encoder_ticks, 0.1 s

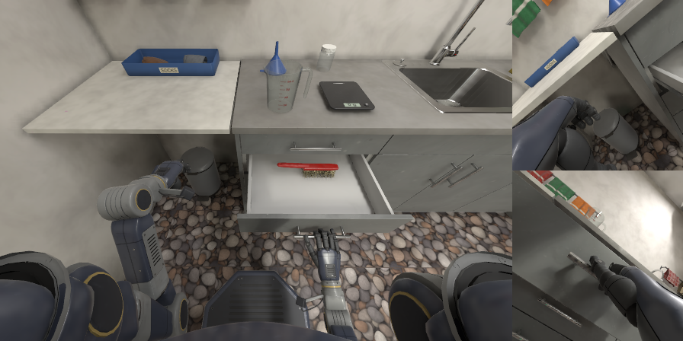R joints 5 -42 6 80 -11 60 11, 300 -223 -8, 87 0 -50, 50 0 87, 0, tips 64 96 80, 23 81 105, 5 84 111, -13 79 106, -33 105 101. L joints 32 4 -19 133 11 -86 -8, 428 239 191, 26 0 -97, -97 0 -26, 70, tips 15 -4 124, 21 -89 125, 4 -89 125, -12 -90 122, -27 -88 109. Torso joints 432. Base. Head 0 52. Camera 107 0 664, 62 0 -79, 0 -100 0
2103,1574,2118,2959,1928,2727,2168,0,64,96,80,23,81,105,5,84,111,-13,79,106,-33,105,101,2410,2090,1832,3566,2170,1075,1960,70,15,-4,124,21,-89,125,4,-89,125,-12,-90,122,-27,-88,109,432,0,0,2048,2048,2639

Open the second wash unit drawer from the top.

2103,1558,2121,2954,1931,2752,2168,0,64,96,80,24,80,105,5,84,111,-14,79,106,-33,106,101,2410,2090,1832,3566,2170,1075,1960,70,15,-4,124,21,-90,126,4,-89,125,-13,-90,122,-28,-91,108,432,0,0,2048,2049,2638
